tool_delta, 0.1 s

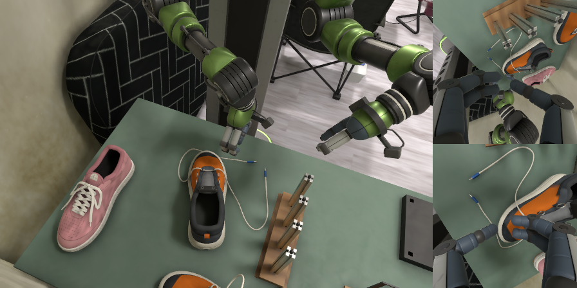R 82 681 446, -6 95 -32, -49 -31 -82, 20, tips 0 -19 129, 12 18 130, -12 18 130. L 247 526 355, -46 89 9, -68 -29 -67, 15, tips 0 17 130, 12 -15 130, -12 -15 130. Base. Camera 790, 4 83 56, 100 -4 0

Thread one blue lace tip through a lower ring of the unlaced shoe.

R514469521520493502500t500500500i500500500m500500500 L500500500500500500499t500500500i500500500m500500500 B500500500
